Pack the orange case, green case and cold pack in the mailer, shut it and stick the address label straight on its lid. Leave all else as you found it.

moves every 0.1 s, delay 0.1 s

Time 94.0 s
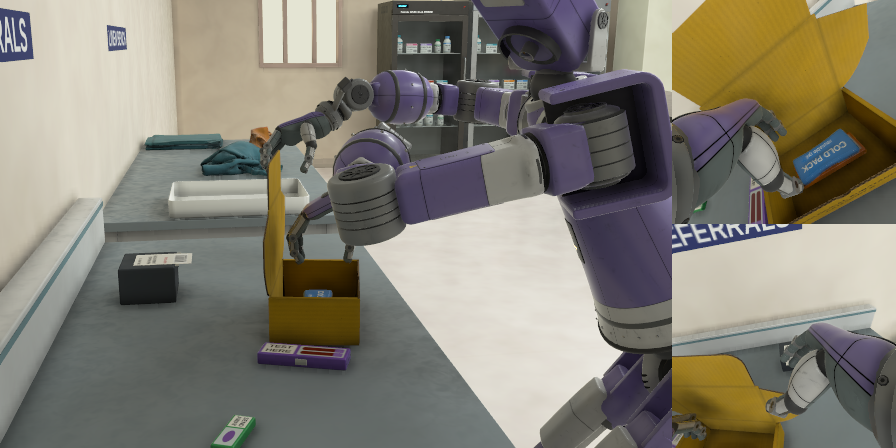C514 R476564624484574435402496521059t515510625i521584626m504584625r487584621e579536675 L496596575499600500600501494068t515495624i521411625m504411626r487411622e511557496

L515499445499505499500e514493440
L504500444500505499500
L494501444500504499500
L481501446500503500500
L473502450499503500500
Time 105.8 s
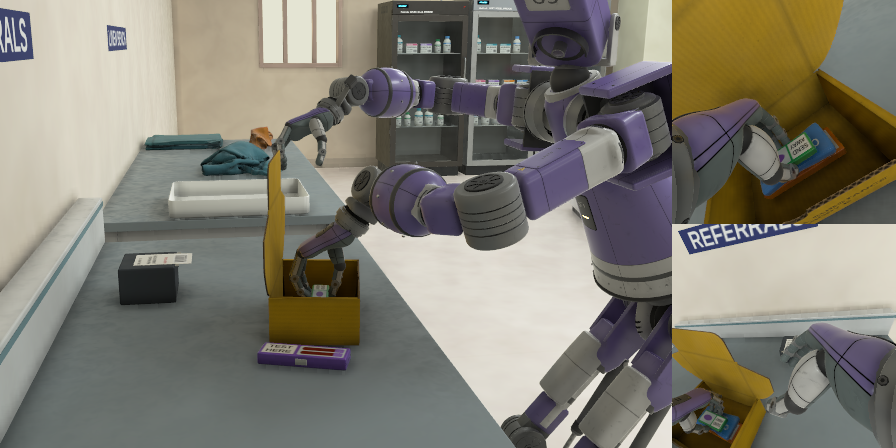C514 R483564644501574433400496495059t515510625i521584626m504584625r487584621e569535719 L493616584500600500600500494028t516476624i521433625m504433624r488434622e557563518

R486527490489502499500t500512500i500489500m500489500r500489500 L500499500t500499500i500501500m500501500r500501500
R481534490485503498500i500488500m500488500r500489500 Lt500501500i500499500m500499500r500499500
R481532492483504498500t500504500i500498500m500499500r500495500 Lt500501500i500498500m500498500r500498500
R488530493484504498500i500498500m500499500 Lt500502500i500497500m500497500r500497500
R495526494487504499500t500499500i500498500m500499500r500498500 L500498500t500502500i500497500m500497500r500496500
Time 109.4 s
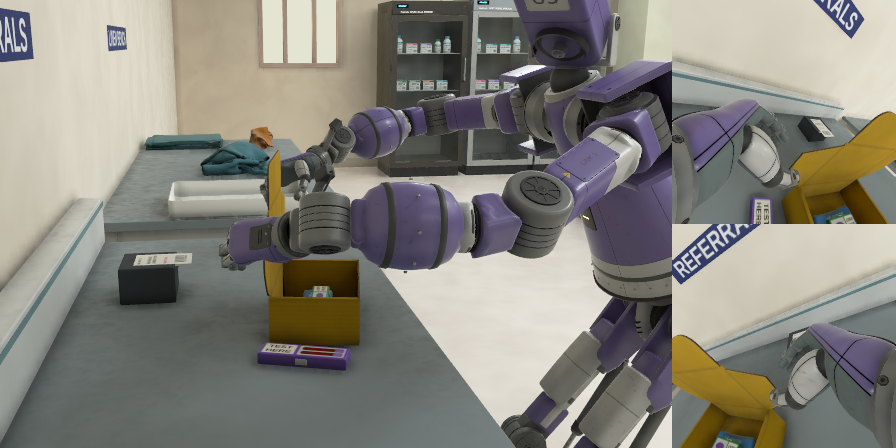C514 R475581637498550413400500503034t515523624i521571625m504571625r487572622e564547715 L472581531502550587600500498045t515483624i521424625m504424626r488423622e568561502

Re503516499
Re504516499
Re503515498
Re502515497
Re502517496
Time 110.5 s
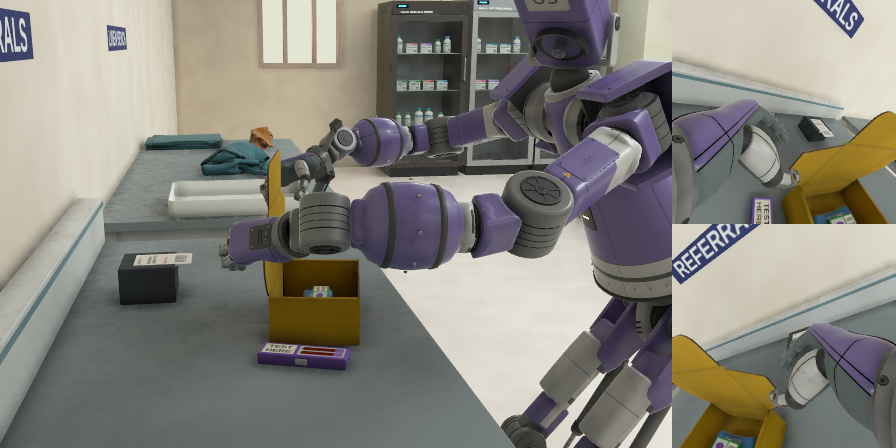C514 R475581637498550413400500503034t515523624i521571625m504571625r487572622e567560713 L472581531502550587600500498045t515483624i521424625m504424626r488423622e568561502

R499512480 L501512520i500501500m500501500r500505500
R499514476 L501515523t500492499i499504500m500502499e504509499
R499512479501500500500 L501512521t500496500i500503500m500503500
R500507486 L500507513t500496499m500503499
L500503505t500501500m500502500
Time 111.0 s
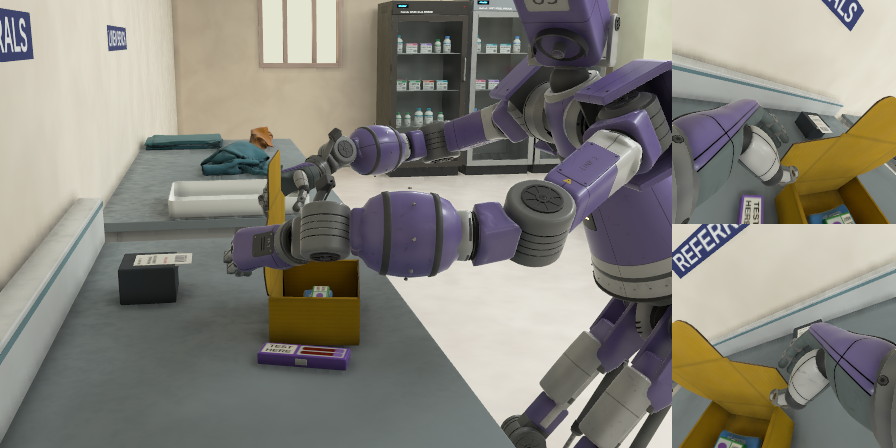C514 R474586629498550413400500502034t515523624i521571625m504571625r487572622e564563710 L472586540502550587600500498036t515477624i521427625m504426625r488428622e569564502

Lt500497500i500502500
Lt500501500i500501500
Rt500502500i500497500m500498500r500497500 Lt500499500i500502500m500502500r500503500
R501501500t500504500i500495500m500496500r500495500 L501500500t500497500i500505500m500505500r500505500
Rt500504500i500495500m500496500r500495500 Lr500505500
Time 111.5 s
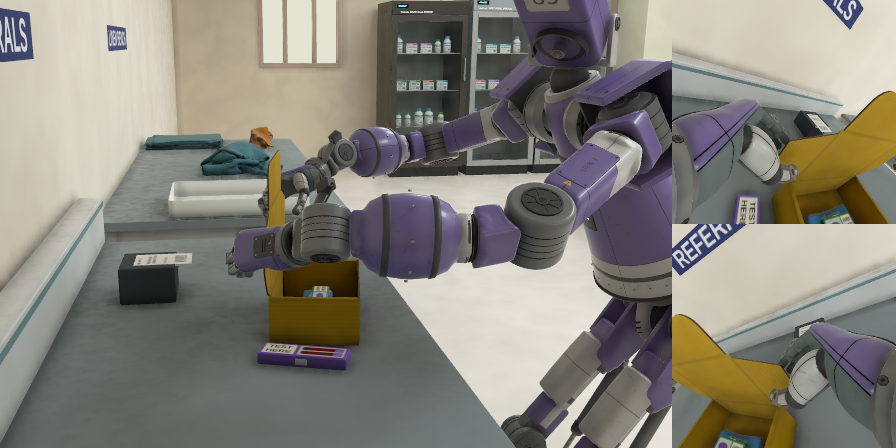C514 R474587628498550414400500502032t515523624i521570625m504570625r487570622e563564709 L472587541502550587600500498032t515476624i521430625m504429625r488429622e569565503

Rt500504500i500495500m500496500r500495500 Li500505500m500505500r500505500
Rt500504500i500495500m500496500r500495500 Lt500497500i500505500m500505500r500505500
Ri500495500m500496500r500495500 Lt500497500i500505500m500505500r500505500
Rt500504500i500495500m500495500r500495500 Lt500497500i500505500m500505500r500505500
Rt500504500i500494500m500495500r500495500 Lt500497500i500505500m500505500r500505500
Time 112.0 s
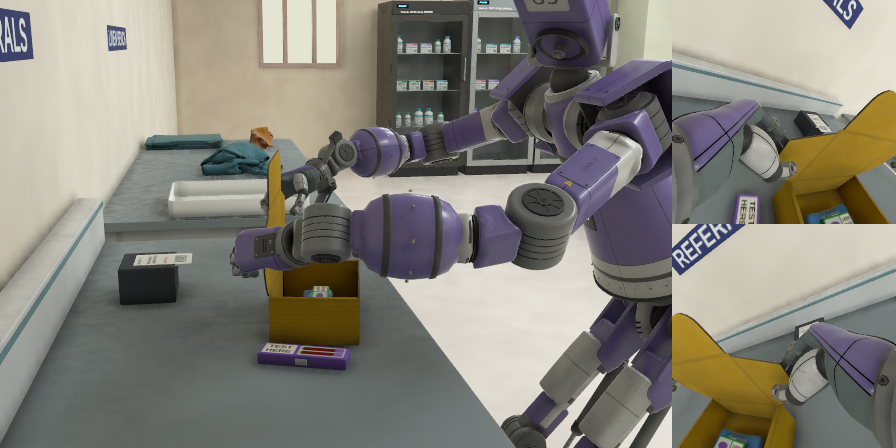C514 R475587628498551414400500502019t515529624i521562626m504564625r487562622e563564709 L472587541502550587600500498019t515471624i521438625m504437625r488437622e570565502

Ri500494500m500495500r500495500 Lt500496500i500505500m500505500r500505500
Rt499504500i500494500m500495500r500495500 Li500505500m500505500r500505500
Rt499504500i500494500m500495500r500495500 Lt499496500i500505500m500505500r500505500
Rt500504500i500494499m500495500r500495500 Lt499496500i500506500m500505500r500505500
R500500500500501500500t500504500i500495499m500495500r500495500 Lt500496500i500505500m500505500r500505500
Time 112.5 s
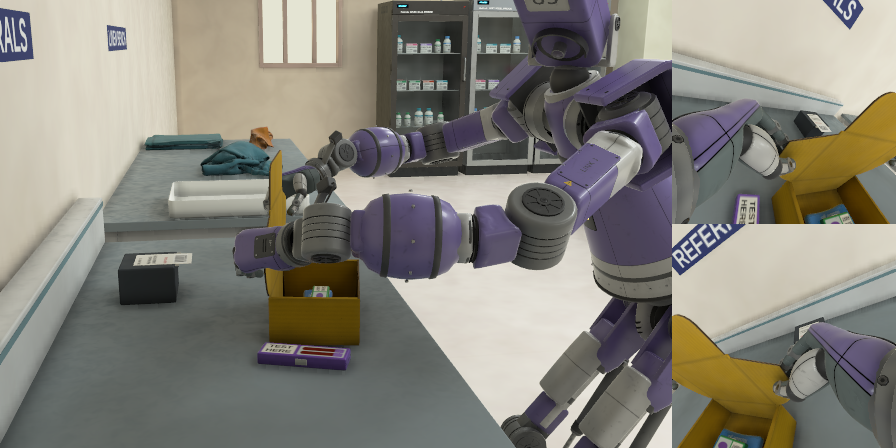C514 R475587628498551414400500502007t515534624i521555626m504557625r487556622e563564709 L472587541502550587600500498008t515467624i521444626m504444625r488444622e570565502

R502501500500506499500t500504500i500498500m500495500 L502500500500494500500t500496500m500504500
R504501500500511499500t500504499i500497499m500500499r500495500 L504500500500488500500t500496500
R508500498500515500500t501512496i499493497m500499498e511510503 L507500500500484500500t501496499i499504499m500501499r500505500
R509501497500518500500t502520492i499488495m501496497r501496498e514525498 L508501501500482500500t501487495i499509496m500504497
R509500498499519500500t502522491i498488495r501494497e514531494 L509501501500481500500t502480491i498513494m500506496r500504498
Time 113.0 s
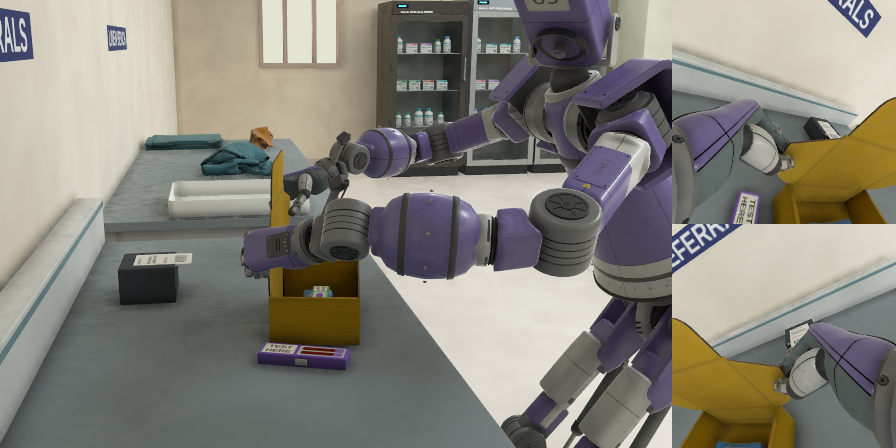C514 R476587627484551415402500519000t515538624i521551625m504553624r487551623e566564711 L474587541487550585599500515000t515464625i521449626m504448626r488450623e577566497

R509500497499519501500i498487494m500494498e512530491 L511501502500482500500t503478490i499512494m500507496r501505497
R510499497499518501500r501495498 L512501502501483500500t502478491i499512495
R510500496498516501500r502495498 L512501504503485500500r501503498
R510500495498516500500t503521491r502494498 L511501506503486500500t502479492
R512500492498517501500 L512501508503484501500
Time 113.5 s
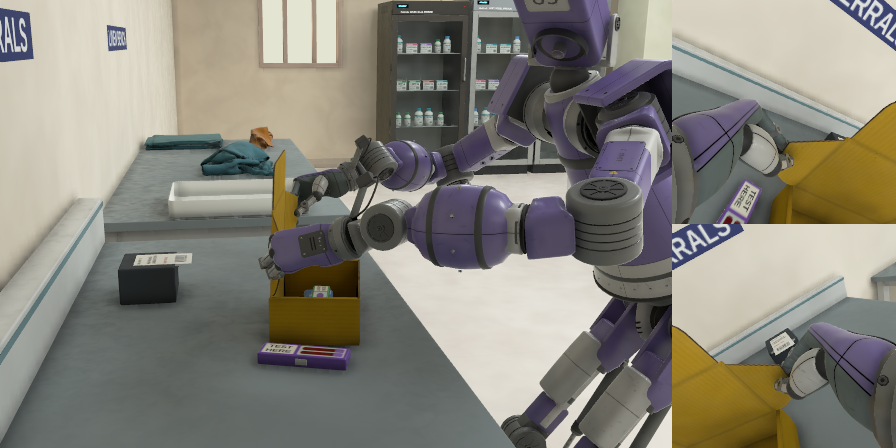C514 R480587627460550423411499546000t514538624i519550625m503553625r486551622e572578707 L478588542464550579591500541000t515462624i521450625m504448625r487451622e587560487

R513500490497518501500 L513501509503481501500
R514501488497519501500 L514501510503480501500
R514501486498519501500 L513501511502480501500i499514494m501507497r500501500
R514501484498519502500e496529458 L512501513502480502500
R512501482498519502500e494525455 L512500516502480502500
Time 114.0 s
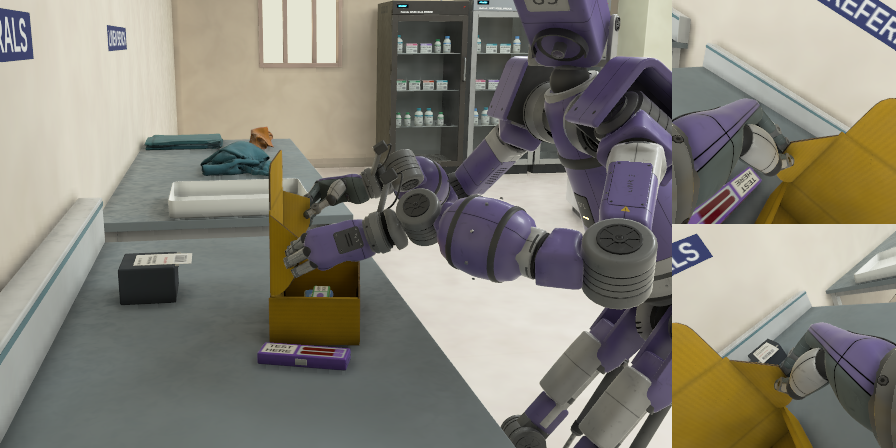C514 R486587623437546438430500571000t515539624i519551625m503552624r487550622e573593693 L484587545440546566574500567000t515462624i521449626m504449625r488452621e595575491

R511500479498519501500e492522449 L511500519502481501500
R509500476498519501500e491519444 L509500521502481501500
R506501474499519501500e490513443 L507502523501481501500
R507503476500517502500t501521491i501485494m501498499r501498499e493509451 L508504522500483502500t500479491i497515493m500504498
R512508481502512505500e504509468 L512509517498487505500r500501499
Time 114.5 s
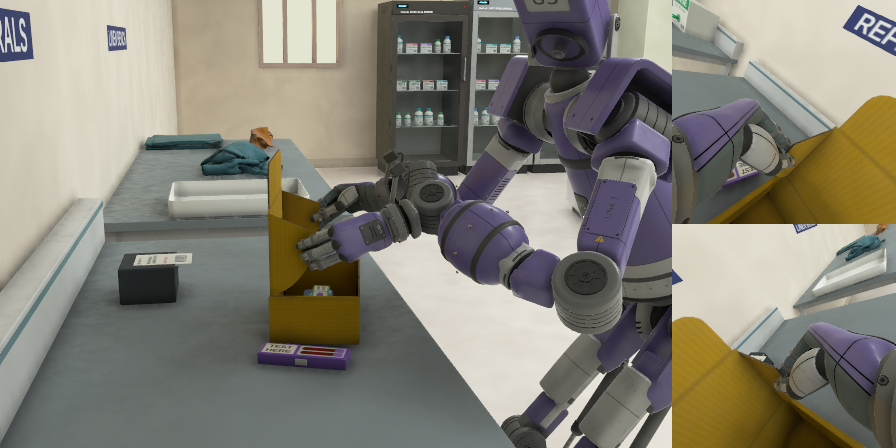C514 R490587613417542465461500592000t516538624i518552625m504550624r488546621e569604668 L489587555419542540545501589000t517463624i523449626m504451624r488453621e590590506

R517516488505506508500e520513484 L516517510496492508500
R520523492507503509500e527514495 L520523505493496510500t496477491m500501500
R519526495508502508500 L519526502492498509500
R517528498509502505500 L515528500492497506500
R513525499508502503500 L511525500493497504500t497476490m500502499
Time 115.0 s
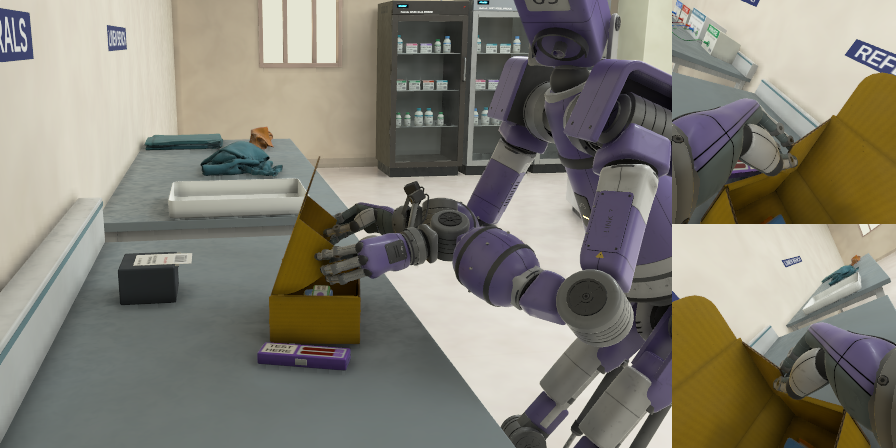C514 R498595610408532479473486595000t516538624i520553626m504550624r488546620e577609660 L497596557409532527532514593000t519465625i527450626m504452624r488454620e596599513

R507517499 L505515501
Rt499521491
hold
hold
Lt498486495i494509496
L500502501t500499500i499501500
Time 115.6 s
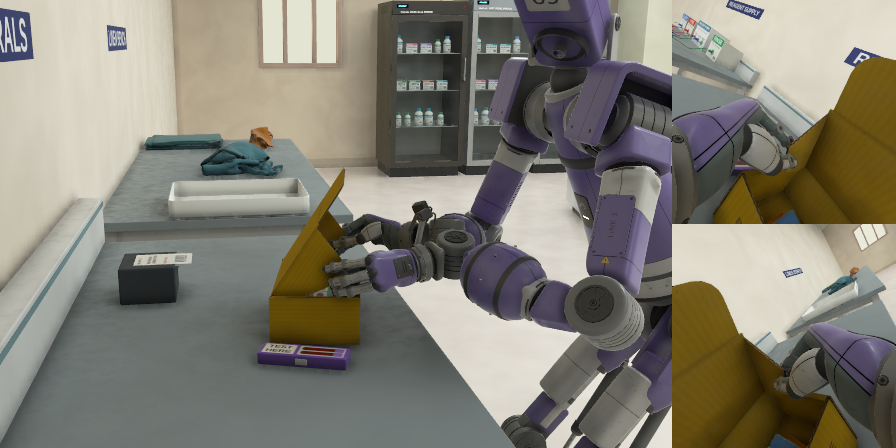C514 R500599611406530482476481595000t516538624i520553626m504550624r488546620e580610661 L499600557407529523529519594000t519465625i527450625m504454623r488454620e600601515

Lt500501500i501499500m500499500r500499500
Lt501501500i502498500m500498500r500498500
Rt498521491m500499500 Lt500501499i502498499m500497500r500497500
L501501498t499501499i501497499m500496500r500496500
L512496495499500499500t497505499i501487501m500487502r500492500e505496491
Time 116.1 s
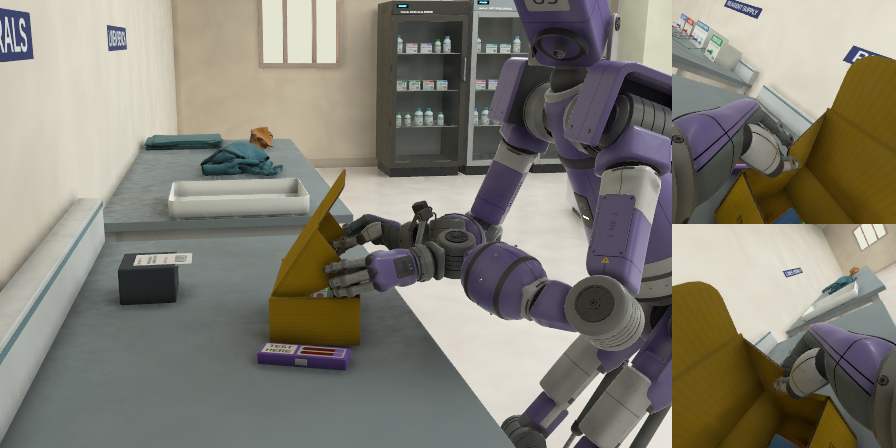C514 R500600611406530482476481595000t516538624i520553626m504550624r488546620e580610661 L500600557408531524530520593004t520469625i528448625m504452623r488451620e601601515

L523488490t496510499i496481500m500486501r500487501e512492483
L524475482t497514500i493476499m500483502r500483502e513487476
R500503498 L515464475t498516500i493481499m500483502r500481502e508481474
L505456471499500500500t499513500i496487500m500480501r500480501e501476472
L498454471t499507500i499495501r500485500e496474474
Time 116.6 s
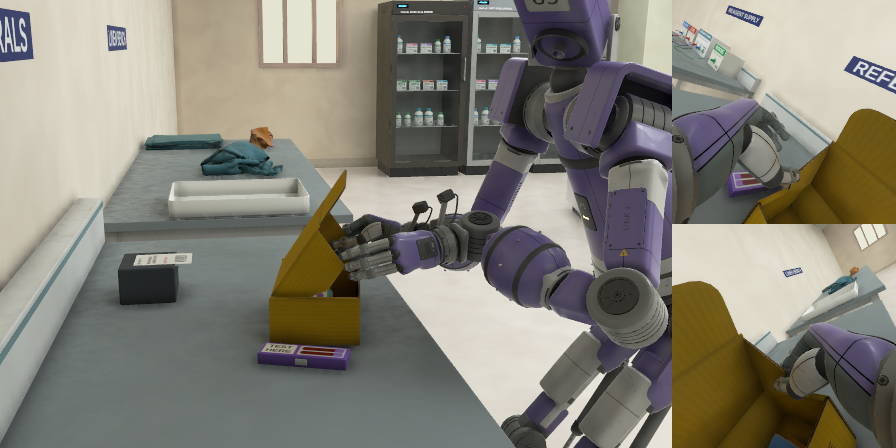C514 R501600611406530482476481595000t515538624i520553626m504550624r488546620e580610661 L508588549408531523531520593045t516485625i522421625m504430625r488430622e605596505

L495454470499501499500t500502500m500492500e495472474
L495453469499501499500e496469475
L495453469t500499500e497467476
L495451469499500500500e498465477
L494453470e500467479
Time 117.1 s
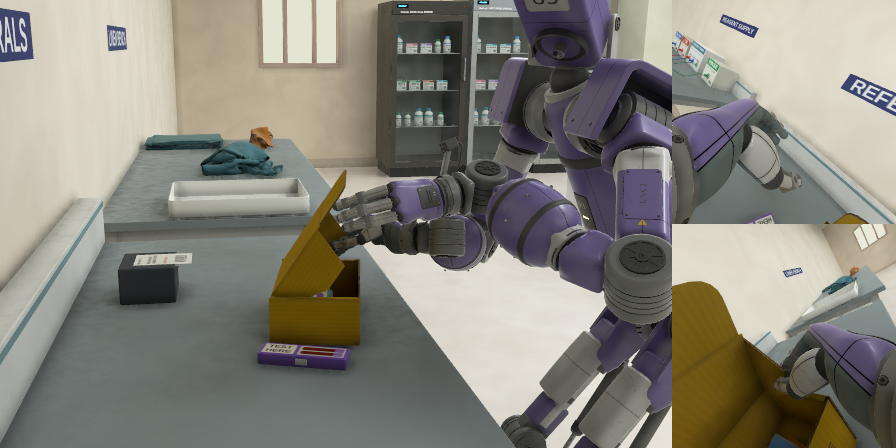C514 R501600611406530482476481595000t515538624i520553626m504550624r488546620e580610661 L506564533409533524532521592056t515489625i521418626m504418625r488418621e603581492

L494452469498501500500e502465481
L495453470498501499500e503466483
L495452472497502498500e503466486
L495457481493505497500e501469490
L494463490488507495500e498474492
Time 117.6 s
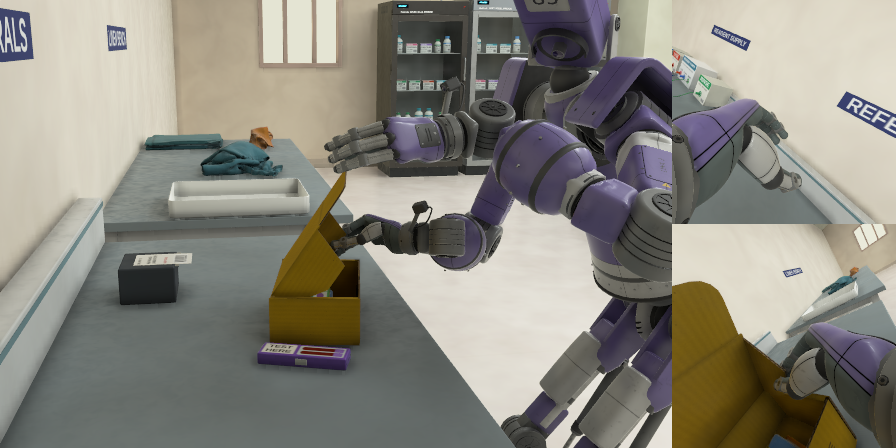C514 R501600611406530482476481595000t515538624i520553626m504550624r488546620e580610661 L503540519410536525535525590055t515488625i521418626m504418625r488418621e604563483

L495474501485509494500
Rt498520491m499500500 L496484509485510493500
L497492514484510493500
L497495517484510493500
L497498519484510493500
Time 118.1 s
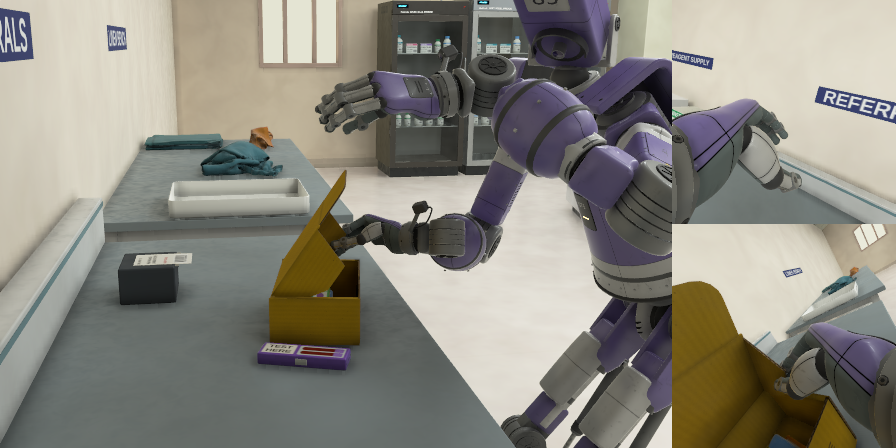C514 R501600611406530482476481595000t515538624i520553626m504550624r488546620e580610661 L502530522419552527552542574055t515488625i521418626m504418625r488418621e601554481

L497500521485511493500
L497502522485511493500
L497502524485510493500
L496504526484510493500
L496505528485510493500
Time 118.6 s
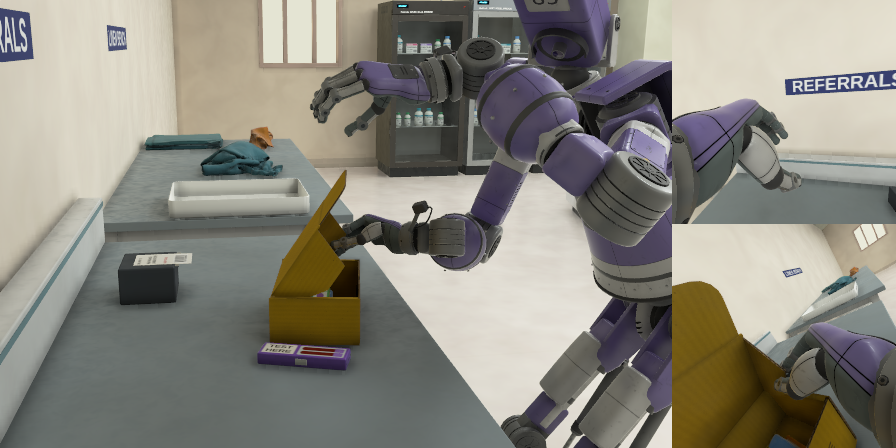C514 R501600611406530482476481595000t515538624i520553626m503550624r488546620e580610661 L501531533432569524570551550055t515488625i521418626m504418625r488418621e592551483

L495507533485510493500e473493512
L494508537485510494500
L492512543486509494500
Rt497520492m501501500 L490516548487509494500
L488519552489507495500
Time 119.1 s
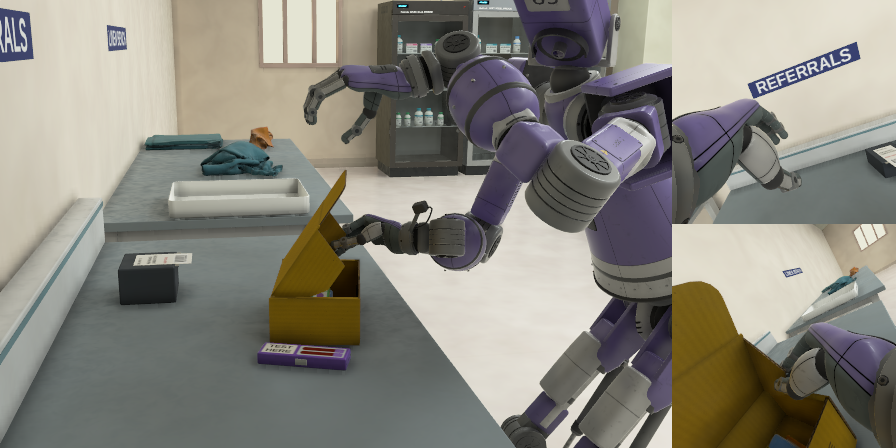C514 R501600611406530482476481595000t515538624i520553626m503551624r488546620e580610661 L498536552444582514582552523055t515488625i521418626m504418625r488418621e577549491

Rm501497498 L488520551492505497500e464501535
L489520551494504497500e467501536
L489520551495504497500e470502537
L488521552495504498500e472502540
L488521552494504498500e475502541
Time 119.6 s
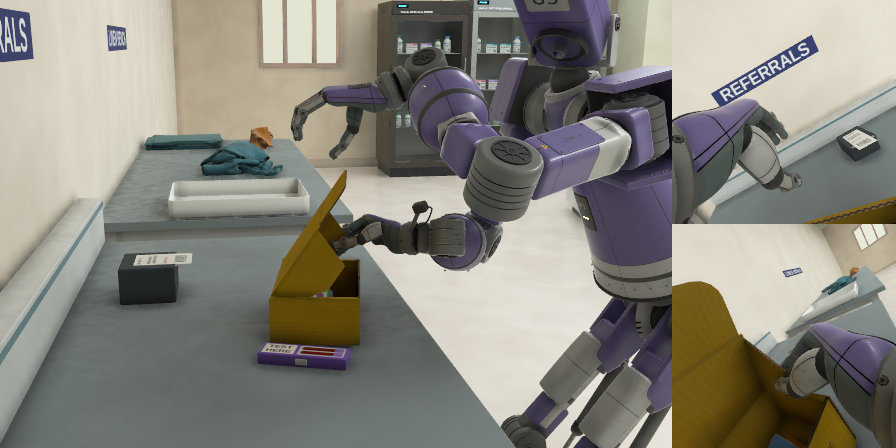C514 R501600611406530482476481595000t514538624i520553626m504550624r488546620e580610661 L492547579451587508587549508055t515488625i521418626m504418625r488418621e559550509

L489521551494504498500e478501542
L490521550494504497500e481501542
L498519540496503498500e487502534
L508517529497503499500
L519517513
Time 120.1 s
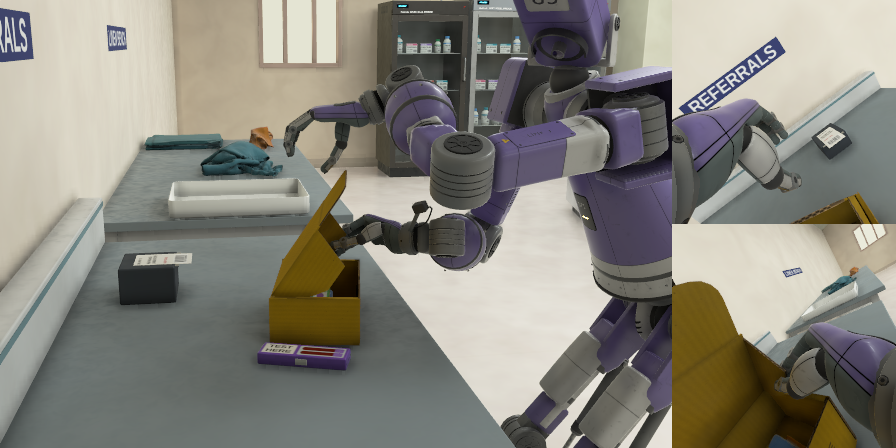C514 R501600611406530482476481595000t514538624i520553626m504550623r488546620e580610661 L488556601454589502589546499055t515488625i521418626m504418625r488418621e548550530

L525518503
L524523498
L520528499
L514533499500500499500e507517495
R499500498501499499500 L508535499500500497500t500506500e507516496
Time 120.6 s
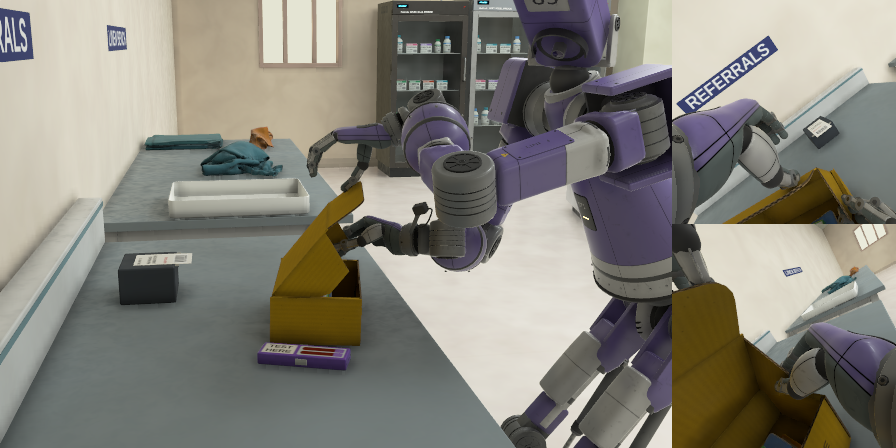C514 R501601611407531482475481595000t513537624i519552626m504550623r488546620e581610661 L500568604454589502589546497050t515483624i521418626m504418625r488418621e549557530

Rt500522491m500499500 L501536499499500494500t500509500e506514498
L495536500499500490500t500514501e504513501
L490531500499500486500t500516501e501507504
L489524500499500483500t500514501e498502506
L488517499500500481500t500508500e496497509
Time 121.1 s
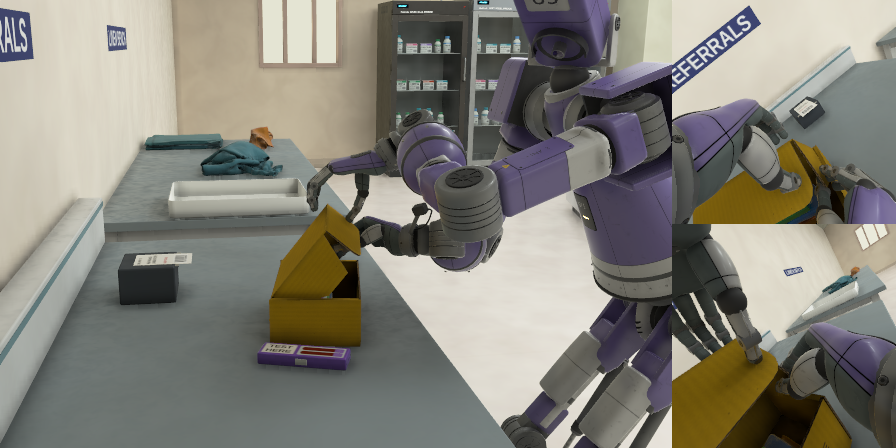C514 R501601611407531482475480595000t512537625i519552626m504550624r488545620e581610661 L499583604469595501595531496057t515490624i521418626m504418625r488418621e551563530

Rt501522491i500484493 L488515500500500480500e495496511
L489513500500500482500t500503500
L491511500499500485500
L494507500500500492500t501498500
Lt501492501i500503500m500502500r500504500
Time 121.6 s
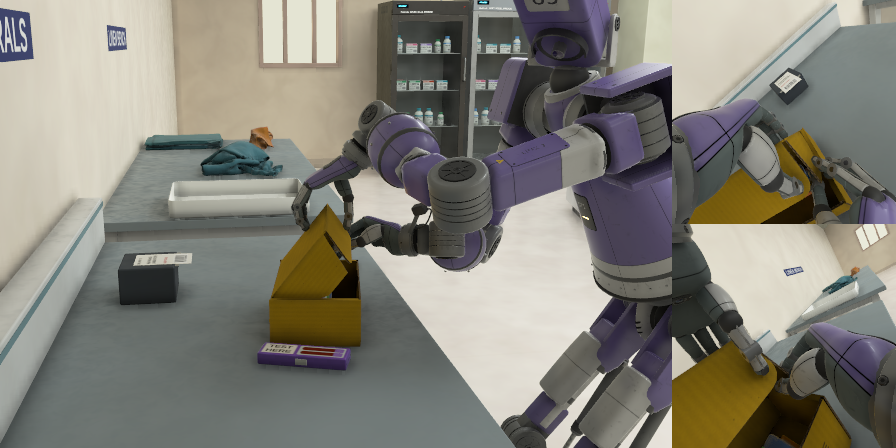C514 R501601611407531482475480595000t513537625i520552626m504550624r488545620e580610661 L495589605499600500600501496063t514496624i521418626m504418625r488418621e549561536

Lt501490501i500504500r500505500
hold
Lt501493500m500502500
Rt501522491i499485494 Lm500503500
Rt501519493i499487495m499500500
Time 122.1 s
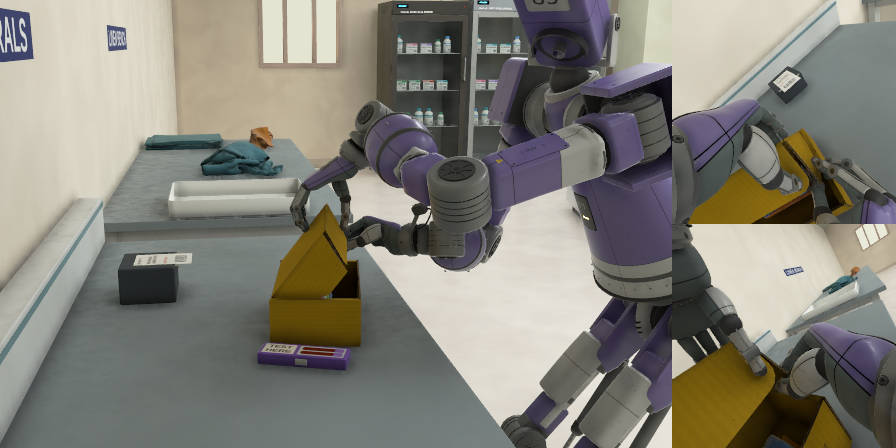C514 R500601611407531482475480595000t513537625i520552626m504549624r488545620e580610661 L495589605500600500600500496058t514492625i521419626m504419625r488422622e549561536

Rt500508497i500494498m499500500
R501500500t500499500i501500500m501500500
Rt500499500i501501500m500501500r500501500
Rt500499500i500502500m501502500r500503500
Rt500498500i500503500m500503500r500504500
R501500500t500496499i500505499m500506500r500506500
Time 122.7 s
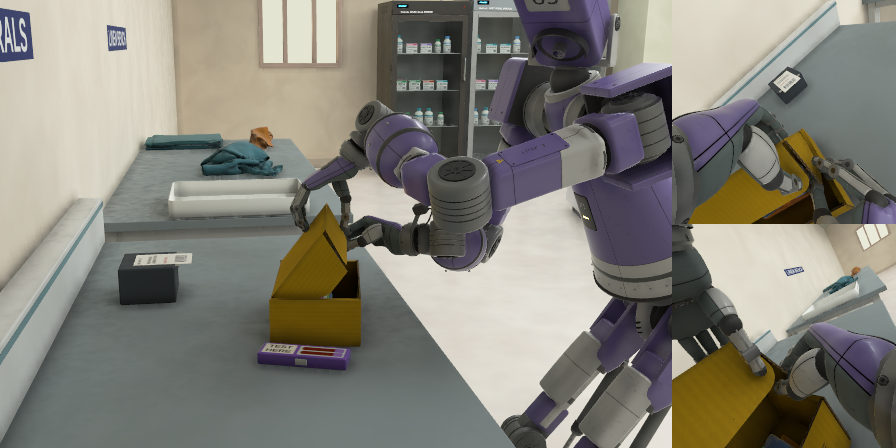C514 R501601610407531482475480595003t514535625i521554626m504551624r488547620e581610661 L495589605499600500600501496058t514492625i521419626m504419625r488422622e549561536

R510499500t501492500i500513499m500512501r500516501e511504499
R521498502m500512501r500513501e522507499
R530497509i500508500m500509501e528507506
R533495518r499507501e535506514
R529496531m500502500e534501527
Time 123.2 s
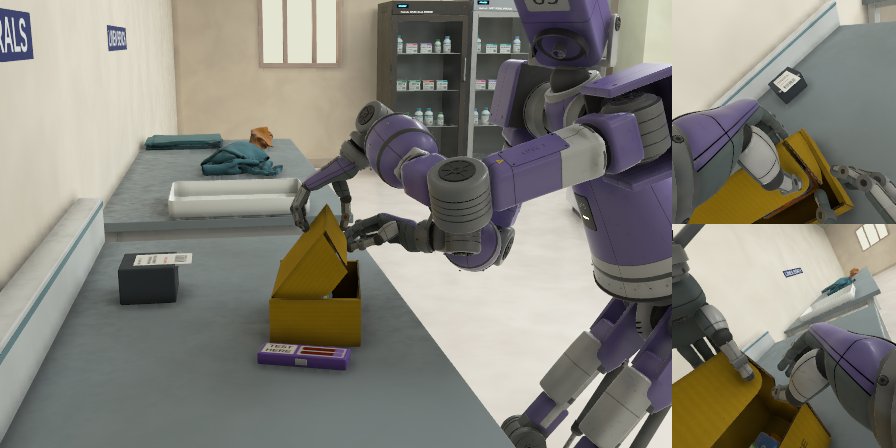C514 R510599613407532481474480595024t514527625i521567625m504565625r488562621e588612662 L495589605499600501600501496058t514492625i521419626m504419625r488422622e549561536

R522497542501500500500i500499500e527494540
R514504548502499500500e520487552
R507513549503499500500e517480555
R500521548504498499500e513475554 L504506499500500504500
R495524545505497499500e508472549 L508511499500500510500
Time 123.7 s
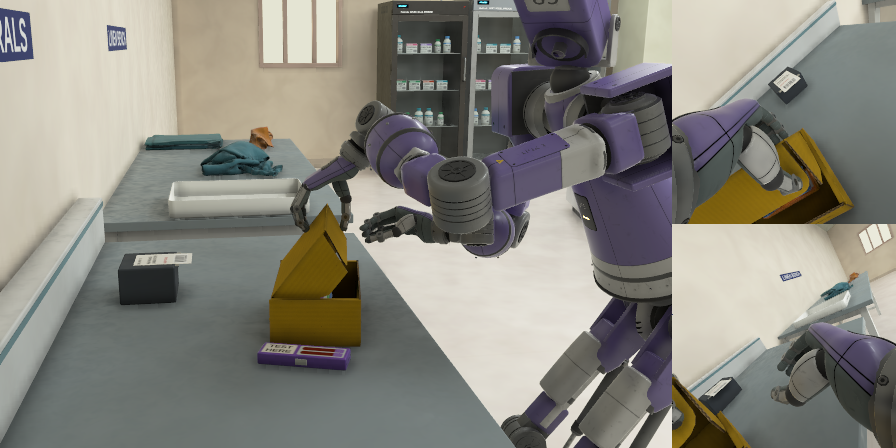C514 R519602635407532481473477593025t515527625i521566625m504566625r487567622e601608683 L495589605499600500600501496058t514492625i521419626m504419625r488422622e549561536

R486519542508495498500e499469545 L512516499500500515500
R476509537512493497500e490467540 L513518499500499517500m500502500
R466498529514492497500e481469531 L512520499500499518500t500495500
R460491521515492497500e476473523 L511521499500500518500
R455486512514492497500 L509520499500500517500
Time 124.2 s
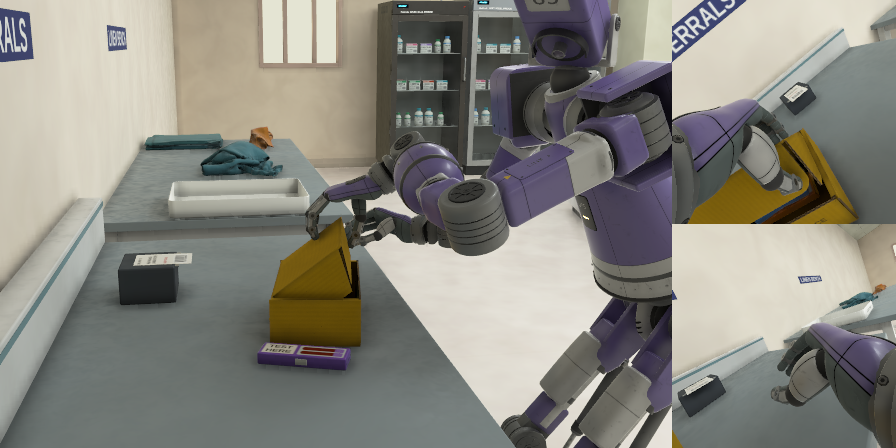C514 R508607653411540477461462584025t515527625i521566625m504566625r487567622e599592705 L500596605470595500595530497057t514492625i521419626m504420625r488422622e553568531

R452485507513493497500 L507518499501500514500
R456487503511494497500 L504513499500500509500
R463489501509495498500
R478494500505497498500e486494500
hold
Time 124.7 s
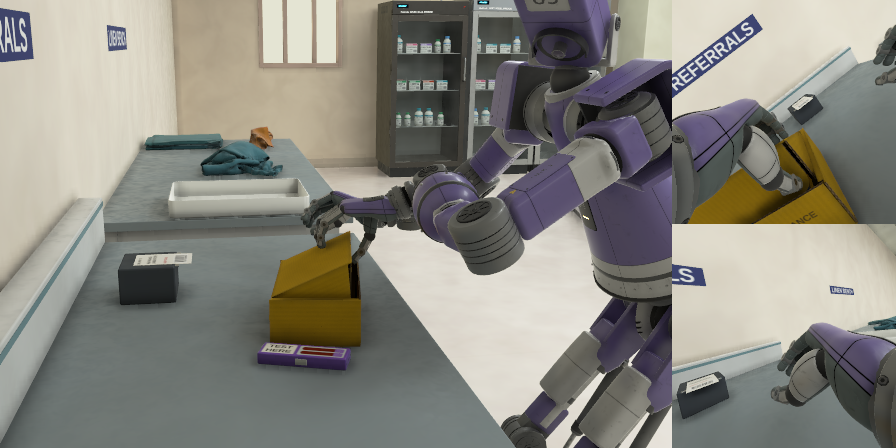C514 R486601656416548476451449570025t515527625i521566625m504566625r487567622e587586708 L502601605453588501588547496057t514492625i521419626m504419625r488422622e558575528

R499500499500499500500
hold
hold
L499501499501500492500
L500500499501499484500t500498500i500501500m500501500e493490502
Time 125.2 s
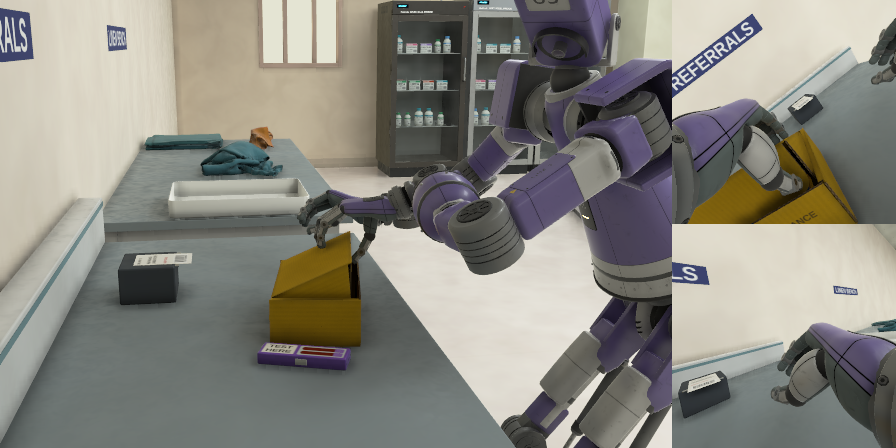C514 R485601656416549475450449569025t515527625i521566625m504566625r487567622e585585708 L502601605454589501589546496058t515492625i521419626m504419625r488422622e558575528

L500499499500499480500t500501500i500499500m500500501r500499500
L502500499499500479500i500499500m500499500
L504502499499500480500t500501500i500498500m500499500r500498500
L505505499500500481500t500502500i500498500m500499500r500497500
L506507499500499484500t500505500i500496500m500498500r500494500
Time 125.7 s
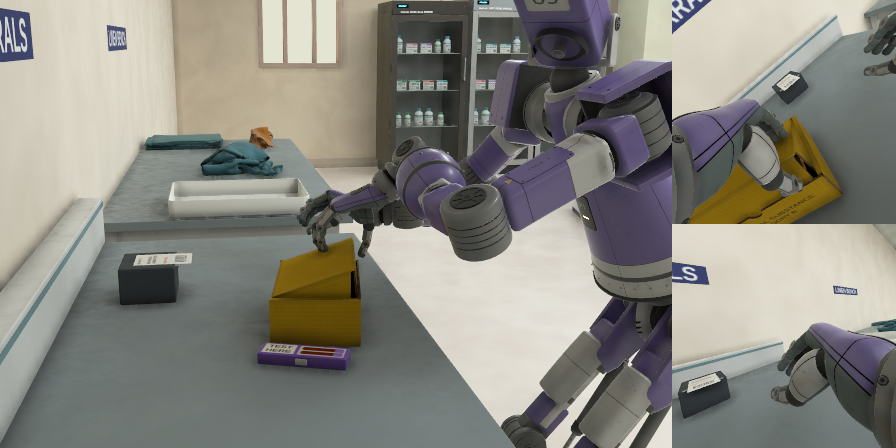C514 R485601656416549475450449569025t515527625i521566625m504566625r487567622e585585708 L504601604484599500599516497064t514493625i522415626m504414625r488421622e554571530

L507508499500499487500t500510500i500489500m500491500r500484500
L506510500500499491500t500510500i499486499m499489500r500484500
L503511500500499494500t501505500i499487499m499491500
L501511499500499496500i499496499m499493500
L500510499i500502500
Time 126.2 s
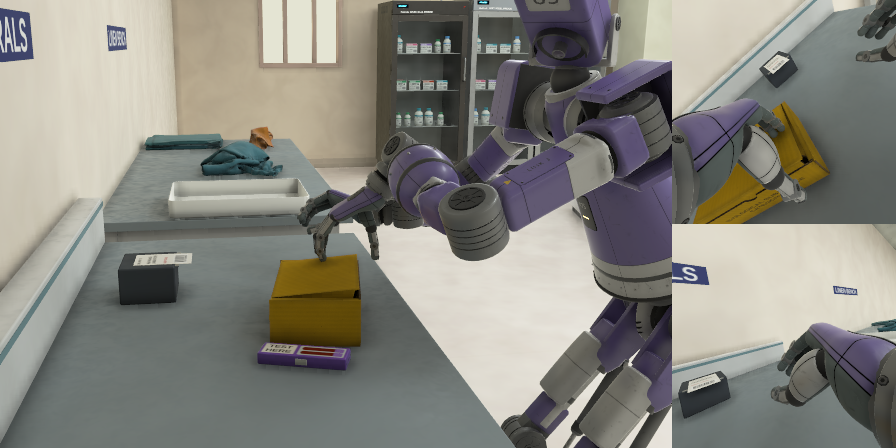C514 R486601656416549475450449569025t515527625i521566625m504566625r487567622e585585708 L507604605500600500600500498088t515504625i521399625m504403625r488403622e554571533

L500511499
L499511499e501501499
L499508499i500501500
hold
Lm500497501
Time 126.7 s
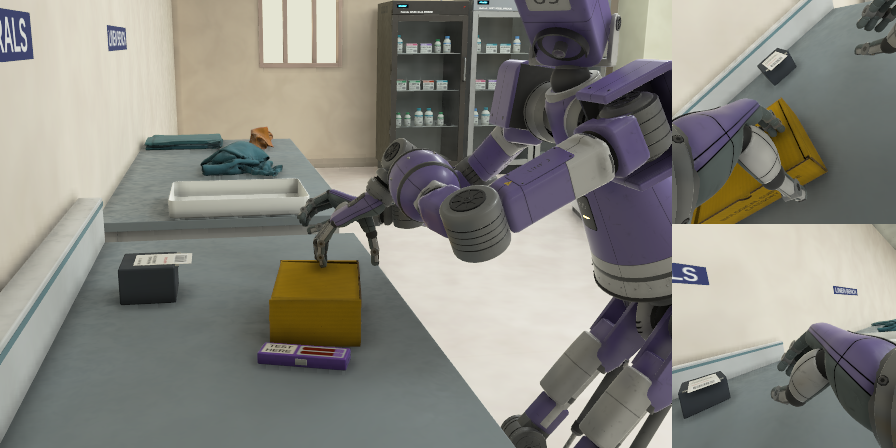C514 R486601656416549475450449569025t515527625i521566625m504566625r487567622e585585708 L508607605500600500600500498085t515503625i521403625m504402624r488403622e554572532

hold
R497501499501500500500t500499500i500502500m500502501r500502500 L499503499t500499499i500504500m500502501r500503500
R488502493505497499500t500493500i500508500m500508501r500508500 L499490498t500493500i500509500m500509501r500508500
R477503487510494498500t500492499i500509500m500509500r500508500 L498476496t500489500i500513500m500513501r500512500
R467504481514492497500 L497469483t500488500i500513500m500512500r500512500
R463505478516490496500e471500485 L497475467500500500500t500489500i500513500m500512500r500512500
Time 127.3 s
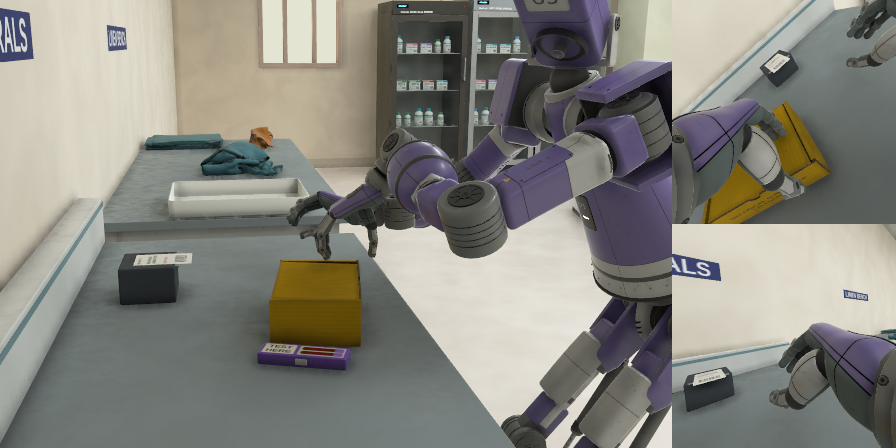C514 R479602653418553476445443562038t515521624i521574625m504574625r487574622e582586706 L507601603501600500600499498067t515495625i521414625m504412625r488412622e553570532

R461504476517489496500e468497484 L497485452t500490500i500512500m500512500r500512500
R461504477517489496500e469496483 L496494446t500490500i500512500m500512500r500512500
R461505476517489496500e469496480 L495499442500500501500t500490500i500512500m500512500r500512500
R461505476517490496500e468493479 L495500442t500490500i500512500m500512500r500512500
R461505476517490496500e467491477 L496500442500500501500t500490500i500510500m500512500r500512500
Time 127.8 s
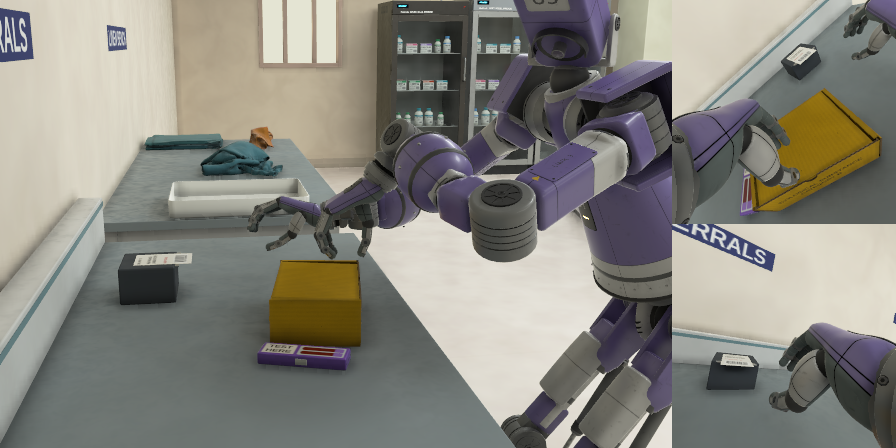C514 R459605641427565479432434531042t514519624i521575625m504575625r487575622e567585697 L505595578500600500600500498033t515480625i521433625m504430625r488431622e561566513

R461505476517489496500e467488476 L496500443500500501500t500489500i500505500m500505500r500505500
R460505476517489496500e467486473 L495500441t500490500i500503500m500505500r500504500
R462505477517490496500e468484471 L496500444500500501500t500497499i500503499m500502499
R467504480515491497500e472483472 L496500451t500492497i500507498m500506499
R473503484512492498500 L497500461500500501500t500499500i500501500m500501500
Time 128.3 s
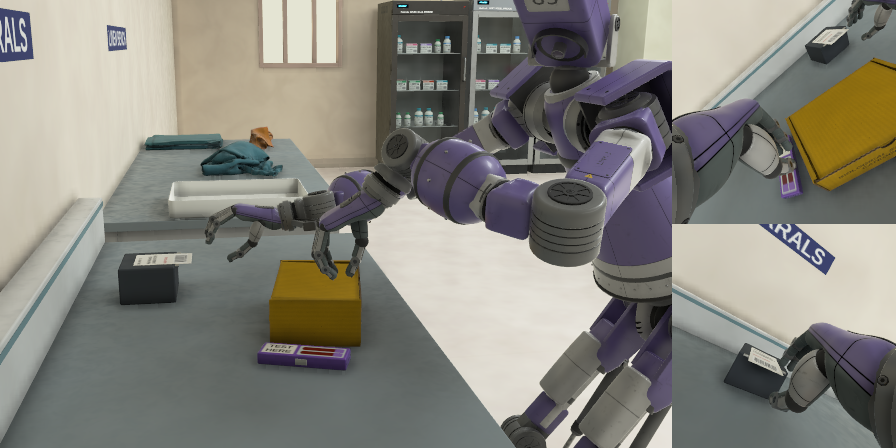C514 R440608629435575488425434498042t514519624i521575625m504575625r487575622e550579684 L503595548498600500600502498012t516467624i521442625m504440625r488440622e577562494

R484502491507495498500 L498500478t500491498i500503499m500502499
R494502496 Lt501486496i500506498m500502499
L500499500t500502500i500498500m500500501
Lt500499500i500500501m500501500
L500500500t499508503i500495502m500498501
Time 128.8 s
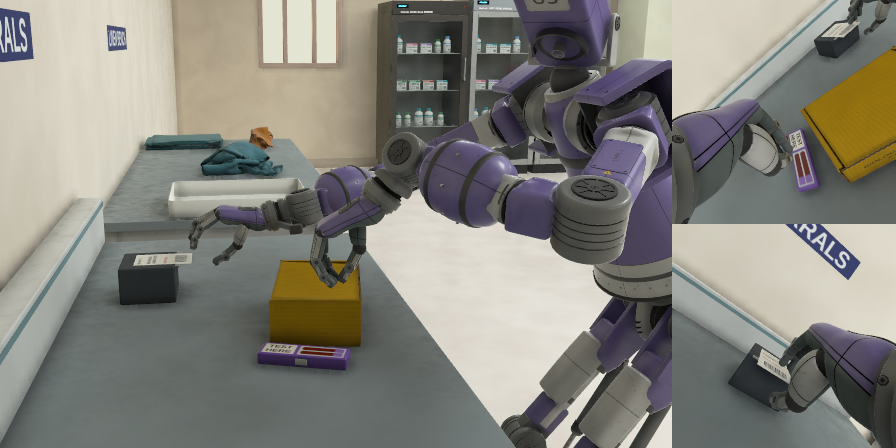C514 R434609626437577490424436488042t514519624i521575625m504575625r487575622e543575677 L502595540498600500600502498001t516460622i521445624m504442625r488440622e583560490

Li500497501
hold
L500501500
hold
hold
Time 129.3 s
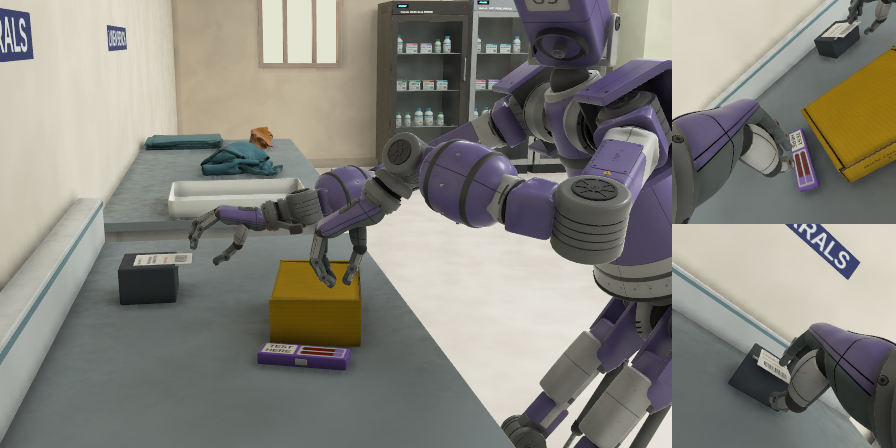C514 R434609626437577490424436488042t514519624i521575625m504575625r487575622e543575677 L502595540497600500600503498009t515465625i521441625m504441625r488440622e583560490

hold
R491503499
R482506497
R478505496
R480503496
R481500497
